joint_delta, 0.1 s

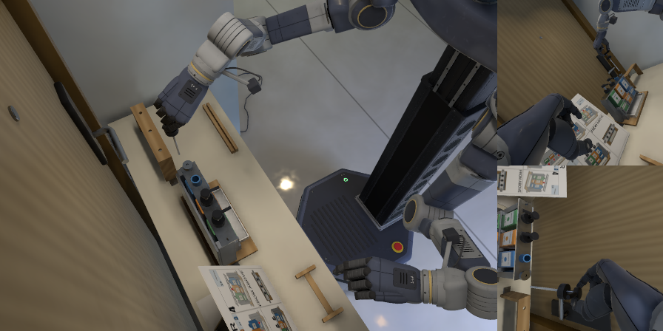R joints 31 68 -48 94 33 -89 -19, 611 -203 346, 38 -45 -81, 76 65 0, 8, tips 15 31 124, 15 64 125, 7 45 62, -10 43 56, -22 42 51. L joints 21 17 27 113 68 -103 -54, 439 263 252, 44 -37 -82, -62 53 -58, 26, tips 15 -18 125, 15 -76 125, 6 -43 74, -10 -40 66, -21 -39 60. Torso joints 628. Base. Camera 707 345 1058, -23 -44 -87, -87 49 -1

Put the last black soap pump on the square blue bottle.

R438519488497462463568492t501512497i502489496m500500500r500500500l500500500 L500500500500500500500501t500500500i500500499m499500500r500500500l500501500 B500500500
